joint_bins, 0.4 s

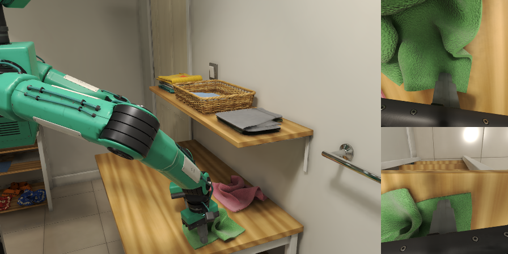R joints 80 49 -123 88 76 -43 -50, 585 -360 17, 12 1 -99, -98 -15 -13, 0. L joints 63 -14 -100 46 66 -63 -44, 607 -192 16, 15 -7 -99, -91 37 -17, 0. Torso joints 720. Base. Camera 228 -1192 679, 34 89 -30, 93 -37 -2

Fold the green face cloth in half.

126 128 127 145 110 123 159 0 132 156 120 179 121 123 167 0 128 128 128 128
